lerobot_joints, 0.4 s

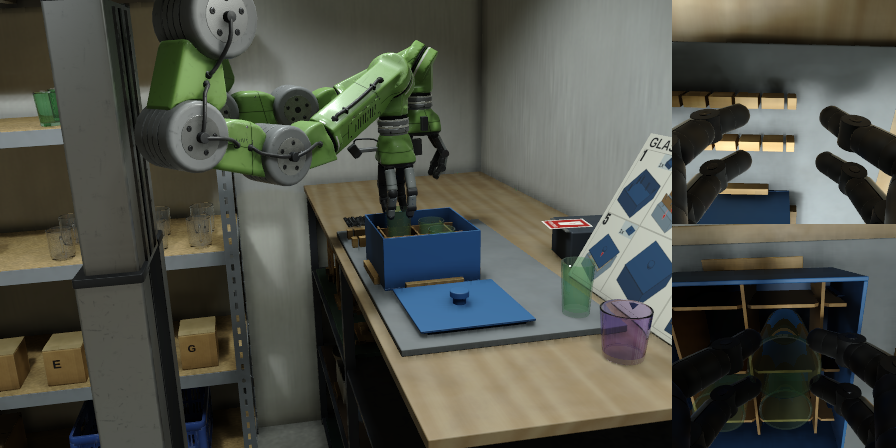R joints -36 -20 81 55 116 152 63, 408 39 134, 2 0 -100, 0 100 0, 30, tips 19 -22 146, 18 24 146, -18 26 146, -18 -25 146. L joints 11 -9 85 35 122 146 -68, 518 279 153, 0 0 -100, 100 1 0, 46, tips 19 31 146, 18 -31 146, -18 -31 146, -18 32 147. Torso joints 810. Base. Camera 134 -1187 452, 12 96 -26, 99 -14 -5
{"right_j1.pos": -36.4, "right_j2.pos": -20.2, "right_j3.pos": 80.7, "right_j4.pos": 55.0, "right_j5.pos": 115.8, "right_j6.pos": 151.7, "right_j7.pos": 62.6, "right_grip.pos": 24, "right_thumb_x.pos": 19.1, "right_thumb_y.pos": -22.2, "right_thumb_z.pos": 146.1, "right_index_x.pos": 18.4, "right_index_y.pos": 23.5, "right_index_z.pos": 145.9, "right_middle_x.pos": -18.4, "right_middle_y.pos": 26.0, "right_middle_z.pos": 146.0, "right_ring_x.pos": -18.4, "right_ring_y.pos": -24.7, "right_ring_z.pos": 146.2, "left_j1.pos": 10.6, "left_j2.pos": -8.6, "left_j3.pos": 85.3, "left_j4.pos": 35.1, "left_j5.pos": 121.9, "left_j6.pos": 145.6, "left_j7.pos": -68.4, "left_grip.pos": 37, "left_thumb_x.pos": 18.6, "left_thumb_y.pos": 31.2, "left_thumb_z.pos": 146.1, "left_index_x.pos": 18.4, "left_index_y.pos": -31.2, "left_index_z.pos": 146.4, "left_middle_x.pos": -18.4, "left_middle_y.pos": -31.2, "left_middle_z.pos": 146.2, "left_ring_x.pos": -18.4, "left_ring_y.pos": 31.8, "left_ring_z.pos": 146.6, "t1.pos": 810.2, "forward.pos": 0.0, "left.pos": 0.0, "turn_left.pos": 0.0}

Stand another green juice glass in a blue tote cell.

{"right_j1.pos": -36.3, "right_j2.pos": -20.5, "right_j3.pos": 77.0, "right_j4.pos": 56.7, "right_j5.pos": 120.4, "right_j6.pos": 146.2, "right_j7.pos": 67.1, "right_grip.pos": 12, "right_thumb_x.pos": 18.0, "right_thumb_y.pos": -8.5, "right_thumb_z.pos": 141.1, "right_index_x.pos": 18.4, "right_index_y.pos": 1.9, "right_index_z.pos": 138.1, "right_middle_x.pos": -18.4, "right_middle_y.pos": 3.3, "right_middle_z.pos": 138.1, "right_ring_x.pos": -18.4, "right_ring_y.pos": -1.9, "right_ring_z.pos": 138.2, "left_j1.pos": 10.6, "left_j2.pos": -8.6, "left_j3.pos": 85.6, "left_j4.pos": 34.9, "left_j5.pos": 121.7, "left_j6.pos": 145.8, "left_j7.pos": -68.6, "left_grip.pos": 37, "left_thumb_x.pos": 18.6, "left_thumb_y.pos": 31.0, "left_thumb_z.pos": 146.1, "left_index_x.pos": 18.4, "left_index_y.pos": -31.4, "left_index_z.pos": 146.4, "left_middle_x.pos": -18.4, "left_middle_y.pos": -31.9, "left_middle_z.pos": 146.1, "left_ring_x.pos": -18.4, "left_ring_y.pos": 32.2, "left_ring_z.pos": 146.6, "t1.pos": 808.6, "forward.pos": -0.2, "left.pos": 0.1, "turn_left.pos": 0.0}
